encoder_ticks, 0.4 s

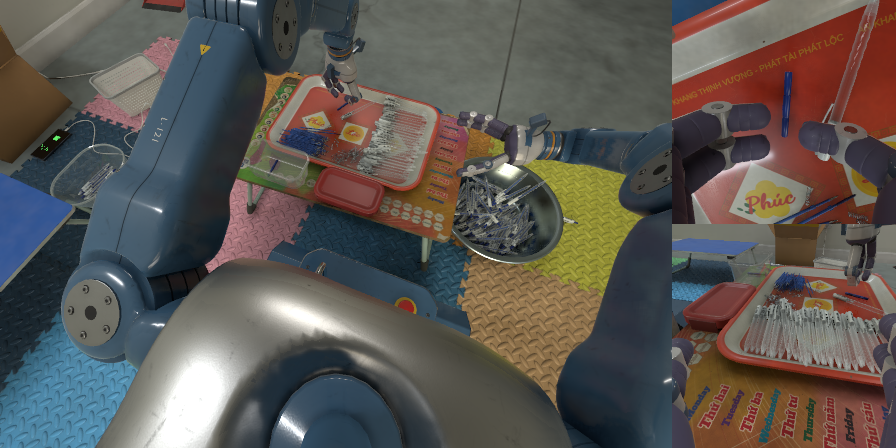R joints 104 11 55 66 -96 -50, 606 -98 383, -18 96 -19, 98 20 7, 126, tips 0 -75 146, 12 74 147, -12 74 147. L joints 115 2 54 -1 -50 65, 716 244 318, 17 0 -99, -40 -91 -7, 17, tips 0 18 129, 12 -16 130, -12 -16 130. Torso joints 106. Camera 122 22 854, 37 15 -92, 37 -93 -1
3232,2171,2674,2797,951,1484,126,0,-75,146,12,74,147,-12,74,147,3360,2071,2664,2040,1474,2784,17,0,18,129,12,-16,130,-12,-16,130,106

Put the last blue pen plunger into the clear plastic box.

3232,2171,2674,2797,950,1484,126,0,-75,146,12,74,147,-12,74,147,3217,2067,2433,2042,1309,2785,17,0,19,129,12,-16,130,-12,-16,130,106
